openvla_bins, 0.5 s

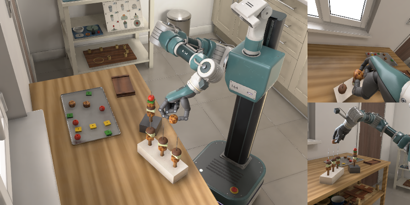R 70 65 1214, -10 95 31, -98 -15 12, 16, tips 17 25 106, 17 68 108, 6 44 66, -10 42 59, -21 41 53. Base. Camera 1820, 2 -78 -63

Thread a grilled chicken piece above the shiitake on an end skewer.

145 139 123 128 130 130 31 128 128 128 128 128 128 128 128 128 128 128 128 128 128 128 128 128 128
